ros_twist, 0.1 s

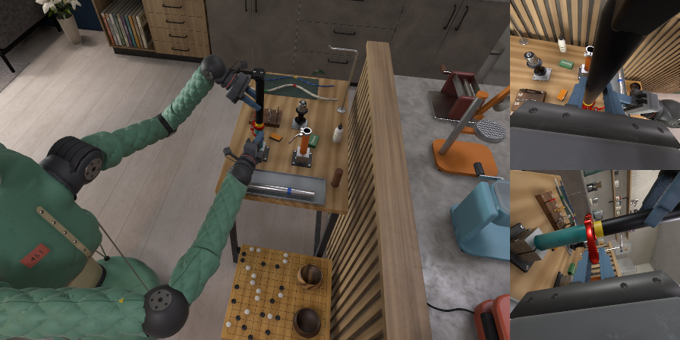R 553 667 168, 0 100 0, 0 0 100, 15. L 520 722 278, 81 7 -58, 8 -100 0, 31. Camera 856 -146 1051, -23 58 -78, 93 38 0

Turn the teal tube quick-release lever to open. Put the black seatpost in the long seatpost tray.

right_twist: {linear: {x: -0.070, y: -0.064, z: 0.001}, angular: {x: 0.00, y: 0.00, z: 0.00}}
right_gripper: {position: 0.000}
left_twist: {linear: {x: 0.001, y: -0.002, z: 0.000}, angular: {x: 0.00, y: 0.00, z: 0.00}}
left_gripper: {position: 0.000}
